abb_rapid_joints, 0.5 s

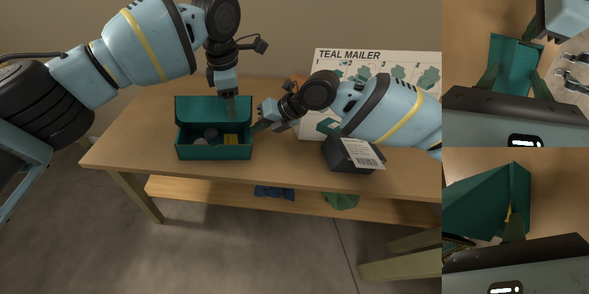R joints 116 40 -82 96 89 -58 46, 614 -106 90, 29 51 -81, 20 -86 -47, 0. L joints 129 5 -78 63 88 -90 -31, 620 -31 178, 13 -20 -97, -99 -1 -13, 63. Torso joints 299. Base. Head 0 48. Camera 225 0 438, 67 0 -74, 0 -100 0
T_ROB_R: MoveAbsJ [116.2,40.4,-81.7,95.5,88.6,-58.0,46.3], vmax, fine, tool0;
T_ROB_R: g_MoveTo 0.0;
T_ROB_L: MoveAbsJ [128.7,4.9,-77.5,63.3,88.4,-89.8,-31.4], vmax, fine, tool0;
T_ROB_L: g_MoveTo 62.9;
Set_torso [298.8];
Set_base [0.0,0.0,0.0];
Set_head [0.1,47.9];

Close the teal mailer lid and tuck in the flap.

T_ROB_R: MoveAbsJ [115.9,40.0,-82.1,95.3,88.3,-58.1,46.5], vmax, fine, tool0;
T_ROB_L: MoveAbsJ [127.8,12.8,-84.5,87.5,71.0,-78.3,-16.2], vmax, fine, tool0;
T_ROB_L: g_MoveTo 47.7;
Set_base [0.0,-0.1,0.0];
